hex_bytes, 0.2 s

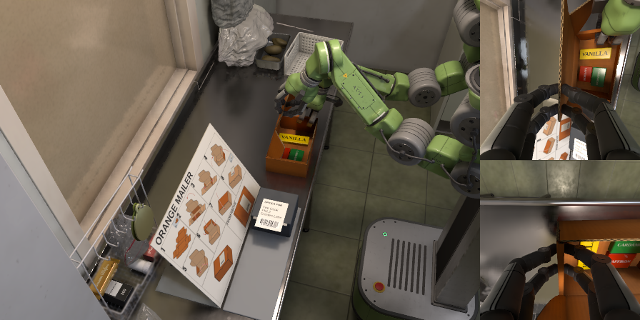R 171 1140 1179, -25 97 6, -26 -1 -97, 3, tips 19 -8 145, 18 10 146, -18 10 146, -18 -8 146. L 85 952 1040, -42 88 22, 85 47 -23, 0, tips 18 7 145, 18 -5 146, -18 -5 146, -18 8 145. Base. Camera 1998, -4 75 66, 100 5 0

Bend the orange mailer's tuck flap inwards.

8047FF7FC800800800FFF8008008008008008008008008008008008007FD8CB828AEA80684EFFF800800800800800800800800800800800800800800800
